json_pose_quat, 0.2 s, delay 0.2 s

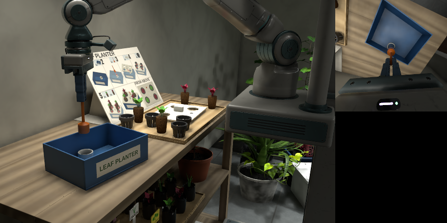R 514 466 190, 0 0 -100, -39 92 0, 6. Base. Camera -68 1150 404, 40 -87 -28, -91 -43 1
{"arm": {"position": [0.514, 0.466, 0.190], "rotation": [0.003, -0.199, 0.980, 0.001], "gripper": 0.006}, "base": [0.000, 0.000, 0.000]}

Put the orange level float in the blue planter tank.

{"arm": {"position": [0.513, 0.465, 0.147], "rotation": [0.005, -0.196, 0.981, 0.003], "gripper": 0.004}}
